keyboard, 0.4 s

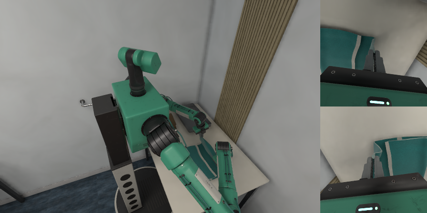R 388 955 576, 20 98 7, -92 21 -34, 5. L 306 952 831, 20 98 6, 91 -21 35, 4. Base. Camera 1080, -2 62 79, 100 2 0

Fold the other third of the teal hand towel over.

R> a43 f20 s15 i2 l6 L> a44 f20 s16 i2 l6 x3
